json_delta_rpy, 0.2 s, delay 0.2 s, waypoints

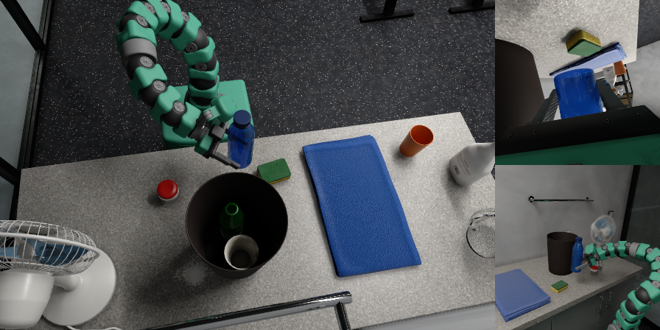R 400 72 144, 43 77 -47, -87 49 1, 69. Camera 849 -24 1039, -41 11 -90, 17 98 4

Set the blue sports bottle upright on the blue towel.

{"arm": {"position": {"x": 8.6, "y": 19.4, "z": 0.4}, "rotation": {"roll": 0.0, "pitch": 0.0, "yaw": -0.7}, "grip": 0.58}}
